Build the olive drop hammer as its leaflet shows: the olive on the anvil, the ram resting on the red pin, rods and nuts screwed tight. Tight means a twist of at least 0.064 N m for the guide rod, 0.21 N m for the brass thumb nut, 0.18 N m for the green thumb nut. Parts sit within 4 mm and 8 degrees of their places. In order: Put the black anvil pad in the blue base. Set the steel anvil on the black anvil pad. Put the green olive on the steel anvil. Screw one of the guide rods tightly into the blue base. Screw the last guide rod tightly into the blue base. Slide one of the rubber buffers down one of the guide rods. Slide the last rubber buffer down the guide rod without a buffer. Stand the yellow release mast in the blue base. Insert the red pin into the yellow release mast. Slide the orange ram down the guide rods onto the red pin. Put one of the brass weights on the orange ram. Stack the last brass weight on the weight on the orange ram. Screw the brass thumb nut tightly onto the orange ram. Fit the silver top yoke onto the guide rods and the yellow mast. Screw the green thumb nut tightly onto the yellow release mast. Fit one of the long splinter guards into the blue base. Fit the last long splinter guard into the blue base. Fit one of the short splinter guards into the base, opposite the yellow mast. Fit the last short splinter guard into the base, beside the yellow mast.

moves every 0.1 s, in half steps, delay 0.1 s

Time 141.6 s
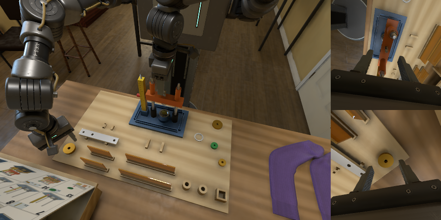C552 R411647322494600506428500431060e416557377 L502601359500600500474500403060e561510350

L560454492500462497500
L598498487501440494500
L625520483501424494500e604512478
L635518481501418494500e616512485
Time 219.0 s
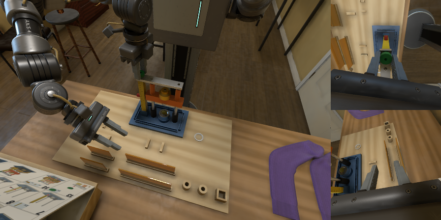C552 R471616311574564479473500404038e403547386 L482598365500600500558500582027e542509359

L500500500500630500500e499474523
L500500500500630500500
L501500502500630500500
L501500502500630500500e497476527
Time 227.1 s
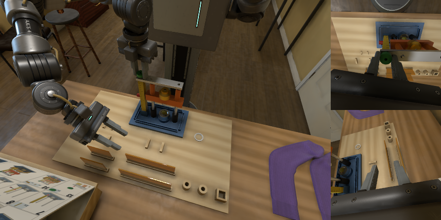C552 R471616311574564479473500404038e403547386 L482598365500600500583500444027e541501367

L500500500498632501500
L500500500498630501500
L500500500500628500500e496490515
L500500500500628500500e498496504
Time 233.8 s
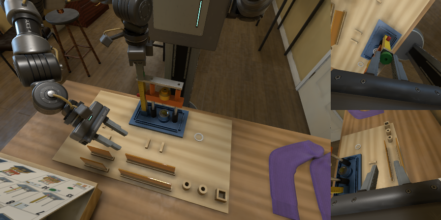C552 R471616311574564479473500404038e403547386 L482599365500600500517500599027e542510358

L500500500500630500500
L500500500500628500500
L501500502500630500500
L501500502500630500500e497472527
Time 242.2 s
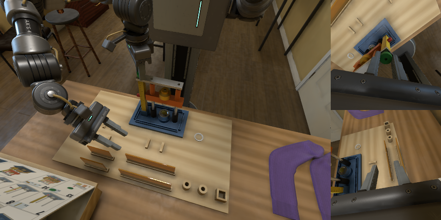C552 R471616311574564479473500404038e403546386 L482599365500600500485500599027e542512357

L500502500499628498500e499476520
L500502500500630500500
L500502500500630500500
L501502502500630500500e496474525
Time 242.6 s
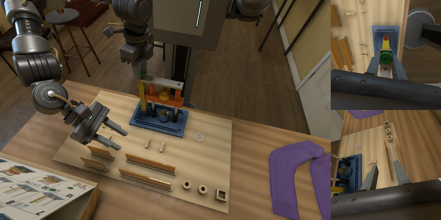C552 R471616311574564479473500404038e403547386 L482599365500600500567500575027e542508360

L500502500499630498500
L500502500499630498500
L500502500500630500500
L500502500500628500500e497476527
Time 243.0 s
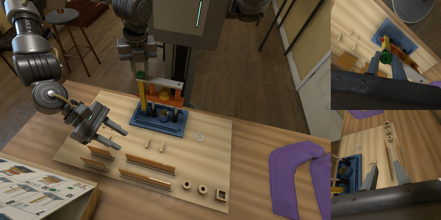C552 R471616311574564479473500404038e403547386 L482599365500600500600500506027e542504364

L501502502500628500500
L501502502500628500500
L500502500500630500500
L500502500500630500500e492478530
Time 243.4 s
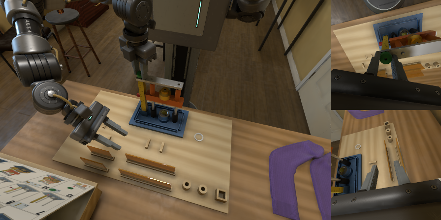C552 R471616311574564479473500404038e403547386 L482599365500600500560500420027e540499370

L500502500500630500500e495486518
L501502502500630500500
L500500500500630500500e502500499
L500500500500630500500e502502496
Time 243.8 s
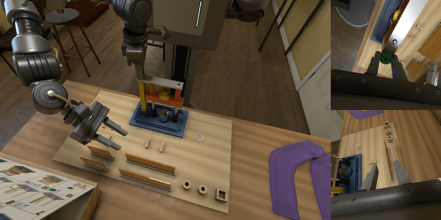C552 R471616311574564479473500404038e403547386 L482599365500600500486500401027e539497374

L502500499500630500500e502502496
L502500499500630500500e502502499
L500500500502630499500
L500500500502630499500e500500500
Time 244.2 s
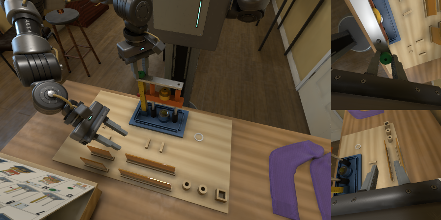C552 R471616311574564479473500404038e403547386 L482599365500600499414500449027e540497373

L500500500500624500500
L500500500500586500500
hold
L501500502500508500500
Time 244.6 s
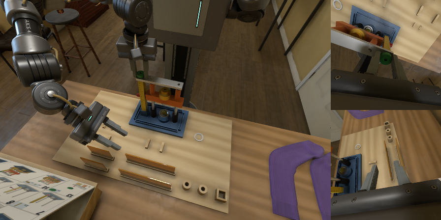C552 R471616311574564479473500404038e403547386 L482599365500600500401500515027e539496375

L501500502500502500504
hold
hold
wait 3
L501500502500500500511
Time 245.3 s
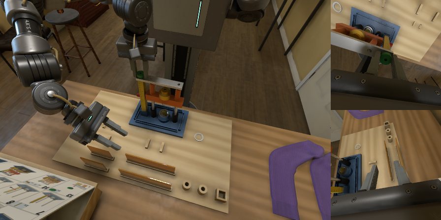C552 R471616311574564479473500404038e403547386 L482599365500600500401500516026e539496375

hold
hold
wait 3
L502474499
L504450492503496500500
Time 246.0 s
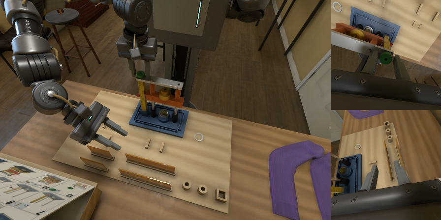C552 R471616311574564479473500404038e403547386 L482599365500600500401500516037e539496375

L516454464512480499500
L532478434523462498500
L542504402533446501500
L546516387538438505500
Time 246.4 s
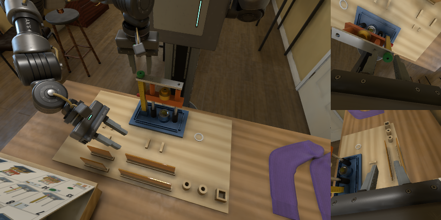C552 R471615311574564479473500404038e403547386 L486591357500600510400500499037e548497367

L547516379540434509500
L548510381538434512500
L545504383534436518500
L543504380532436521500
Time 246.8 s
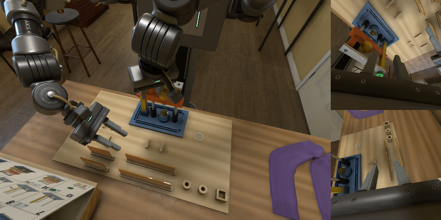C552 R471616311574564479473500404038e403547386 L494594333484593533411500455037e564512348

L538516380529438524500
L537538382527438525500
L532568392522444524500
L528592404516452523500
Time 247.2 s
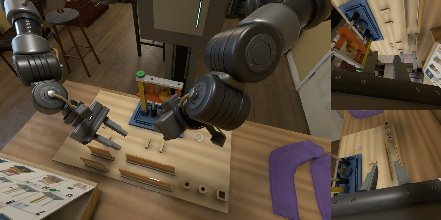C552 R471616311574564479473500404038e403547386 L502598309454581538437501422037e579531336

L523610421510460522500
L519620433507466520500
L516622440505470518500
L511616446504472517500
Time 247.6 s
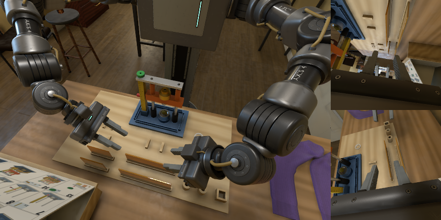C552 R471616311574564479473500404038e403547386 L506620293435570529460501408037e587555331

L488606465502480513500
L462590488500486507500
L449566504
L452542509
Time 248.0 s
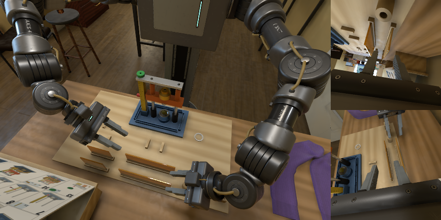C552 R471616311574564479473500404038e403547386 L504641287427565522472501404037e583571331

L469520507
L486506505498500501500
hold
hold
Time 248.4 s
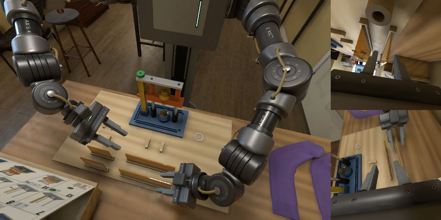C552 R471616311574564479473500404038e403547386 L499645288427564521472500404037e580574331

hold
hold
L500500500500500500463
hold
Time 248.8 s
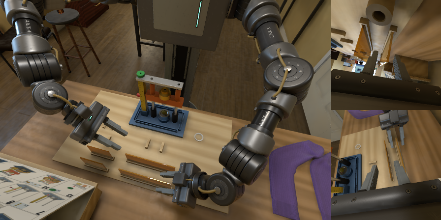C552 R471616311574564479473500404038e403547386 L499644288427564521472500404037e580574331

hold
hold
hold
hold
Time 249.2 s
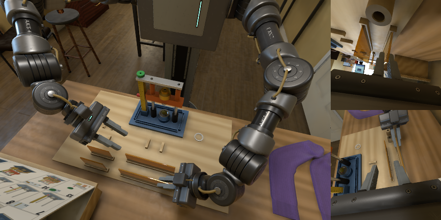C552 R471616311574564479473500404038e403547386 L499645288426564521472500404004e580574331

hold
hold
L500486500
L500472500
L500464500
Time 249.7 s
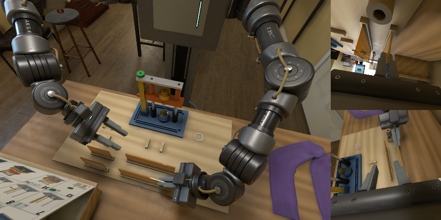C552 R471616311574564479473500404038e403547386 L499642288427565521473500404003e581572331

L501468502
L501480502
hold
hold
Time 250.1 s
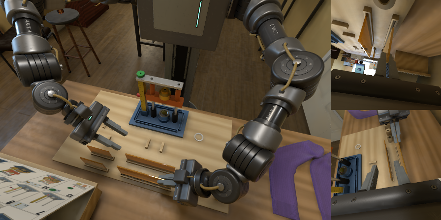C552 R471616311574564479473500404038e403547386 L499638288427565521472500404003e582569331

hold
R500524500500500500490 L521484492
R500552500 L547468484
R501584502 L581446473
R503594500 L600434472501500502500
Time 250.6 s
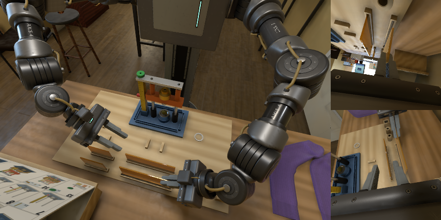C552 R471622311574564479473500404028e404552385 L505634286427565521473500404003e588565331

R501586502 L611424488
R500564500 L607424517
R498534501 L588432566
L560444607501502502500
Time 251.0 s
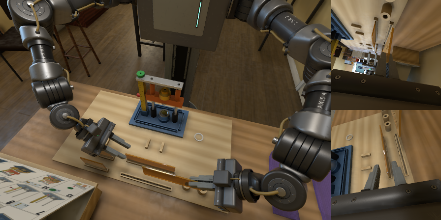C552 R471637310574564479473500404028e405561383 L523622284426564521473500404003e601556333

L532462636
L511478644
R500500500 L485500642
L465522635501500502500
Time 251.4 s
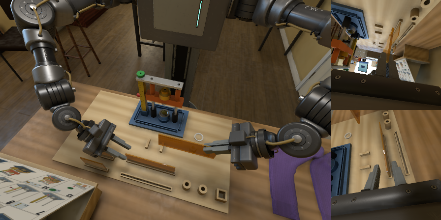C552 R471638311574564479473500404028e405562383 L532614311426564521473500404003e629550344

L439546618
L424566600
L412576584501502502500
L414576570
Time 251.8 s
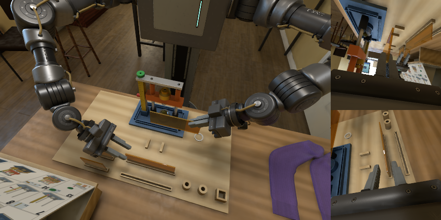C552 R471638311574564479473500404028e405562383 L520623334426563521473500404003e626558341

L429564555
L447544540500500503500
L473522521
L490508510
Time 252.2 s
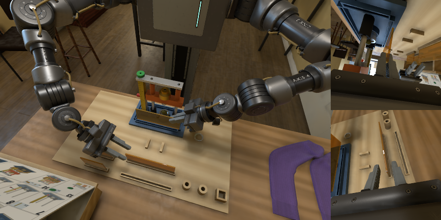C552 R471639311574564479473500404028e405562383 L507635344425563521472500404003e617566337

hold
hold
hold
R513512498 L500506500
R527524493 L500514500
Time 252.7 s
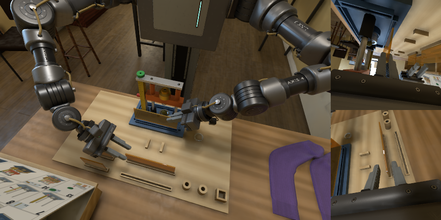C552 R471639311574564479473500404028e406562383 L507635344425563521473500404003e617567337

R536532492 L502518499
R534528489 L502514499
R521518495 L504508499
R509506499 L504504499
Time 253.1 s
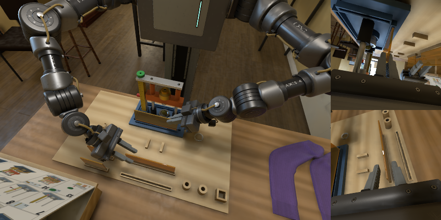C552 R478644309574564479473500404028e411567380 L507638344425562521472500404003e616568337

L503504500500500497500
L500506500499500496500
L497510500
L498512501
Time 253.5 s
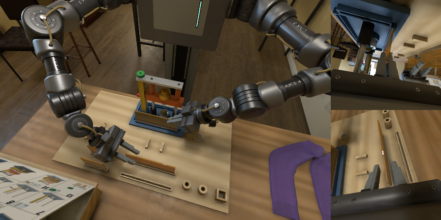C552 R478645309574564479473500404028e411567380 L507639344426564521472500404003e616568337

L498508501
L500504500
hold
hold
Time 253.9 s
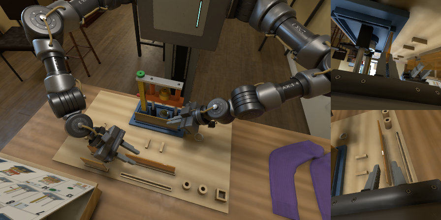C552 R478645309574564479473500404028e411567380 L507641344426564521472500404003e615569336

R500500500501500502472 L498500501500500500511
hold
R500500500500500500500
hold
hold
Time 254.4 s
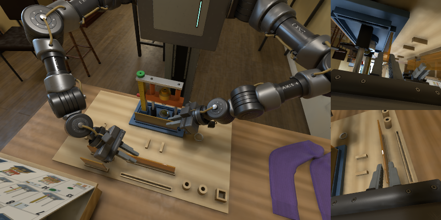C552 R478645309574564479473500404007e411567379 L507641344426564521472500404014e615569336

hold
hold
hold
R500486500
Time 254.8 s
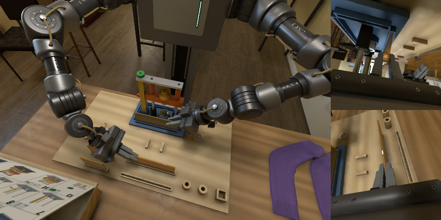C552 R478645309574564479473500404003e411567380 L507641344426564521472500404014e615569336

R500472500
R500464500
R501468502
R500480500
